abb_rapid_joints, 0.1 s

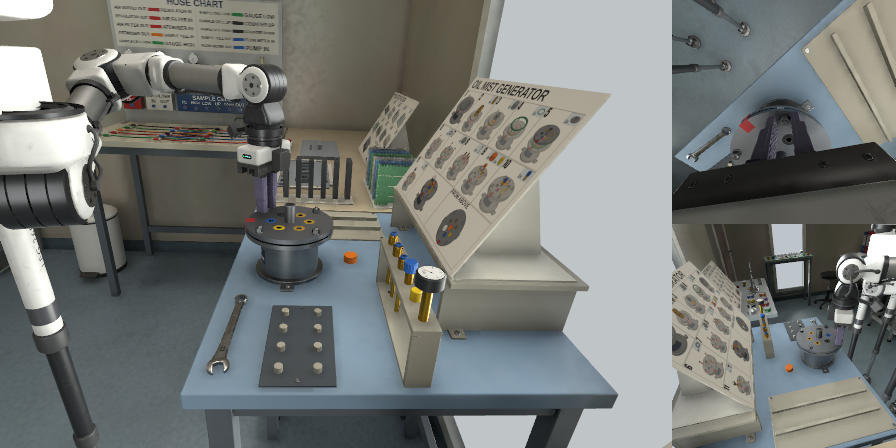R joints -93 109 74 131 66 89 -1, 552 132 966, 0 0 -100, 63 77 0, 20. Torso joints 575. Camera 485 -579 1237, 26 88 -40, 96 -26 5
MoveAbsJ [-93.1,108.7,74.2,130.7,65.7,89.2,-0.8], vmax, fine, tool0;
g_MoveTo 19.9;
Set_torso [574.9];

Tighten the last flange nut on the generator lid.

MoveAbsJ [-93.0,108.6,74.2,130.8,65.8,89.3,-29.8], vmax, fine, tool0;
